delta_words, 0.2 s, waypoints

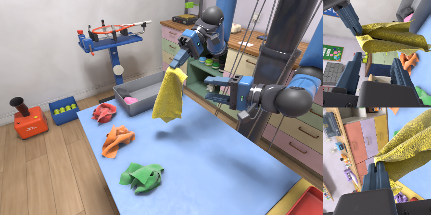R 38 271 585, -63 58 -52, 45 82 37, 2. L 147 309 490, -79 16 59, 15 99 -6, 49. Base. Camera 607, -2 62 79, 100 3 0

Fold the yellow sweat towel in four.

R right 1 up 1 near 2 tipaway 0 close 2 L left 1 up 4 away 4 tipnear 1 cw 2 tipleft 2 B500500500
